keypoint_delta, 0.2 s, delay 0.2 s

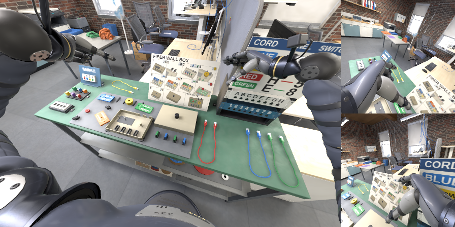R 225 229 422, -71 65 27, 9 -30 95, 96, tips 15 -12 123, 21 106 124, 4 106 125, -13 107 122, -28 104 102. L -243 163 419, 46 60 66, 81 3 -59, 72, tips 15 12 123, 15 -105 124, 6 -44 75, -10 -40 69, -22 -38 65. Base. Camera 562, 0 76 65, 100 0 0

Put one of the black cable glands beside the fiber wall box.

L495509504481505510511505487t500486501i500514501m500500499r500499497l500499495 B500500500
